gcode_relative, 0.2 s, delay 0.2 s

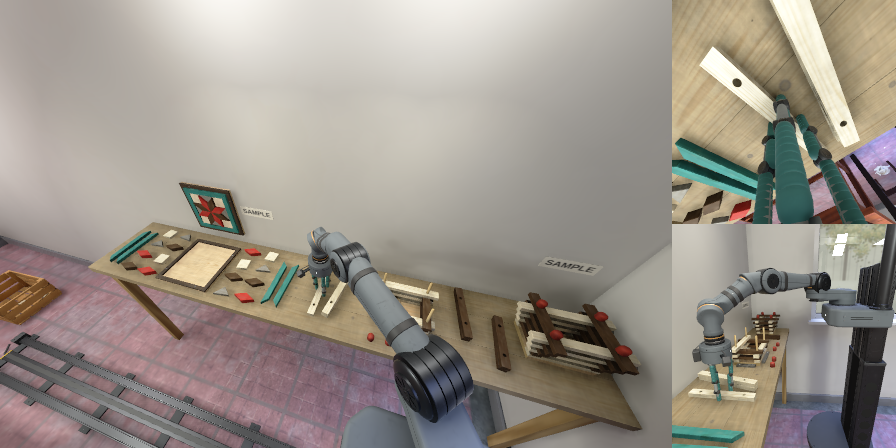R 570 408 16, 0 -1 -100, -3 -100 1, 41. Base. Camera 22 192 868, 74 21 -64, 27 -96 0

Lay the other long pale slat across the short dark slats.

G91 G1 X0.4 Y-0.4 Z12.0 A0.0 B0.0 C0.0 S31.3
